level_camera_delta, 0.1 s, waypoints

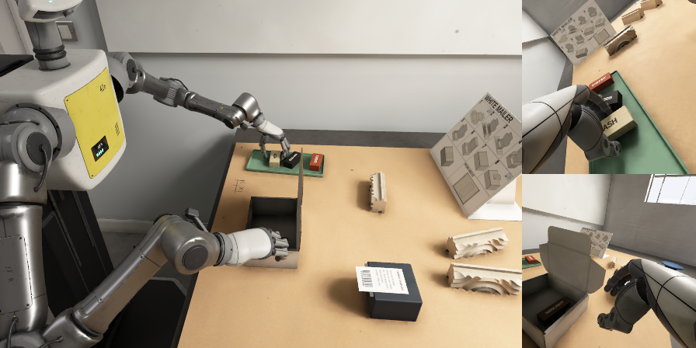R -8 633 611, 19 85 48, 96 -27 11, 43, tips 14 22 134, 25 80 136, 7 80 135, -11 81 131. L 35 771 1256, 0 100 0, -99 0 11, 49, tips 13 -18 134, 25 -83 135, 6 -83 135, -11 -84 131. Base. Camera 805, -1 56 83, 100 2 0

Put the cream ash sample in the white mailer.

R500500500500499499501t500500500i500500500m500500501r500499500 L502500500500501500489t501495500i500505500m500506500r500506500 B501500500
